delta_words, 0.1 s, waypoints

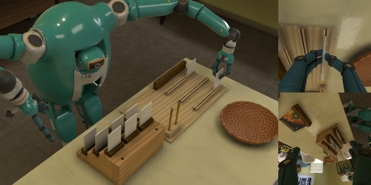R -271 931 930, 46 88 14, -31 1 95, 126, tips 0 -75 146, 12 74 147, -12 74 147. L 483 1170 1564, -12 98 -15, 77 0 -64, 0, tips 0 7 145, 12 -8 146, -12 -8 146. Base. Camera 2025, 3 64 77, 100 -5 0

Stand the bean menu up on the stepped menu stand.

R right 0 cw 1t500500500i500500500m500500500 L left 57 up 11 near 32t500477486i500519491m500518491 B500500501
